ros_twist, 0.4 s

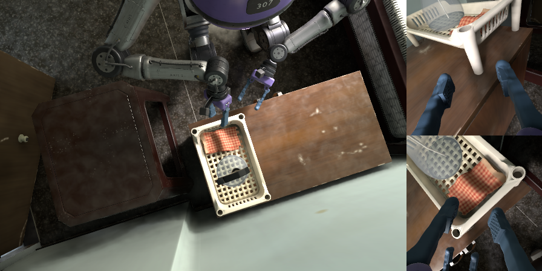R 456 -239 191, 53 -10 -84, -77 -47 -43, 44. L 420 -91 63, 66 -69 -30, -72 -69 0, 60. Camera 562 -335 1220, -6 3 -100, 30 95 1

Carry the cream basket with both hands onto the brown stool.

right_twist: {linear: {x: -0.039, y: -0.002, z: -0.059}, angular: {x: 0.40, y: 0.15, z: -0.50}}
right_gripper: {position: 0.044}
left_twist: {linear: {x: 0.002, y: -0.002, z: -0.002}, angular: {x: 0.00, y: 0.00, z: 0.00}}
left_gripper: {position: 0.060}
